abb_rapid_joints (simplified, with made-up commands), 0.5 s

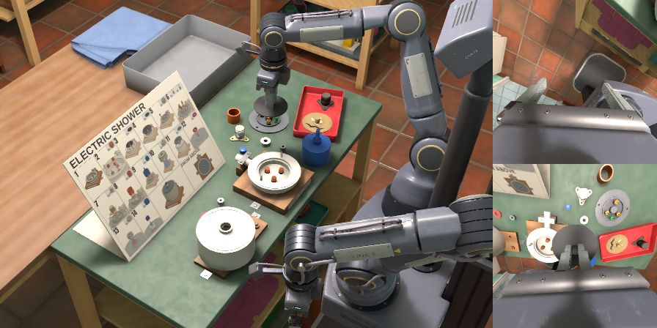R joints -12 29 16 78 -26 84 20, 487 -107 199, 0 0 -100, 21 -98 0, 12. L joints 17 -37 -20 135 -30 70 -2, 130 370 113, 0 0 -100, 42 -91 0, 110. Torso joints 416. Base. Camera -177 1031 1277, 39 -59 -71, -84 -55 0
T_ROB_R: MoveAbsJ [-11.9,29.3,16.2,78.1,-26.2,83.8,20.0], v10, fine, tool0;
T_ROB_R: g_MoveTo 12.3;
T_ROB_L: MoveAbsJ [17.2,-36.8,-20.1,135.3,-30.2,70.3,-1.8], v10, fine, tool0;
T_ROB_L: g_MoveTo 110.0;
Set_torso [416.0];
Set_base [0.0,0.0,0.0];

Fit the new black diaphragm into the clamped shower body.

T_ROB_R: MoveAbsJ [-22.0,30.2,17.9,91.5,-25.6,74.4,36.6], v300, fine, tool0;
T_ROB_R: g_MoveTo 0.3;
Set_base [0.1,0.1,0.0];
